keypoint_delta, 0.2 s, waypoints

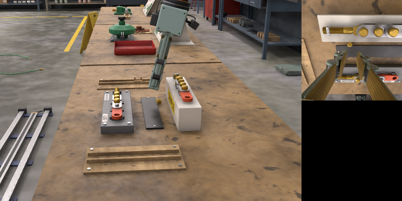R 14 360 1193, -25 97 -3, -5 -4 -100, 31. Camera 1303, 0 34 94, 100 0 0

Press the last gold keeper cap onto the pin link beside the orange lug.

R510522506491497502502501502
